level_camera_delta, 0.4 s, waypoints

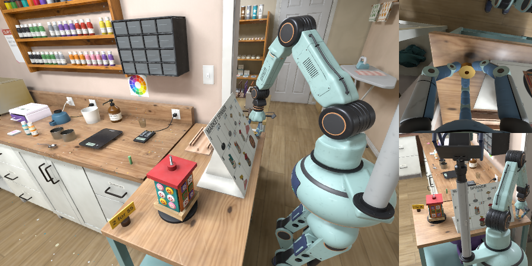R 315 576 1001, 0 100 0, -70 0 -71, 26, tips 0 -19 147, 19 12 146, -19 11 146. Base. Camera 603, -2 49 87, 100 5 0

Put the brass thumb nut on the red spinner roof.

R498414481500489500485t500510495i488492494m512493494
